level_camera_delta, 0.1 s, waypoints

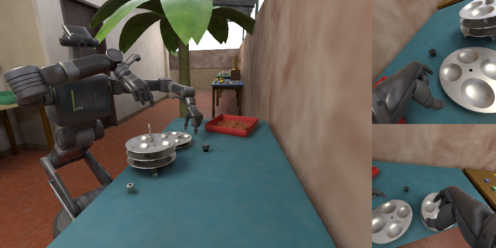R -171 161 834, 23 94 24, 70 1 -71, 31, tips 15 15 124, 15 79 125, 6 44 74, -10 41 66, -22 40 58. L 15 354 1032, -17 98 -11, -55 0 84, 56, tips 15 2 124, 15 -96 125, 6 -44 74, -10 -40 66, -22 -39 59. Base. Camera 407, -1 30 96, 100 3 0

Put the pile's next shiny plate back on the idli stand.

R502509528499504502504t500498500i500502500m501500500r500499500l500500500 L500499500500499500499t500500500i500500500m500500500r500500500l501500499 B500500500
